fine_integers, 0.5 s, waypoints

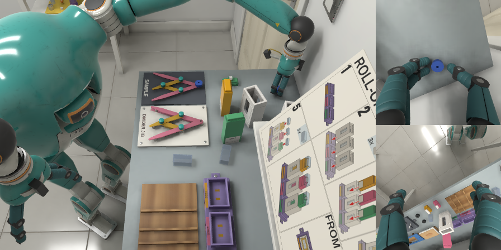R 340 -278 210, 0 0 -100, 0 100 0, 126, tips 0 -75 146, 12 74 147, -12 74 147. L 617 435 18, 0 0 -100, 4 100 0, 34, tips 0 26 146, 12 -25 147, -12 -25 147. Base. Camera 707 -352 823, -29 50 -81, 87 49 -1
34021,-27801,21011,0,31412,4,12610,0,-7489,14559,1152,7363,14674,-1151,7363,14674,61651,43504,1772,-574,-31388,35,3373,0,2607,14553,1151,-2467,14679,-1151,-2485,14661,0,0,0

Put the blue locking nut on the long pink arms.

34019,-27802,21008,1,31413,5,12610,0,-7487,14559,1151,7360,14675,-1152,7360,14675,61651,43501,1780,-576,-31388,34,1596,0,1650,14550,1152,-1536,14678,-1151,-1554,14660,-3,2,0
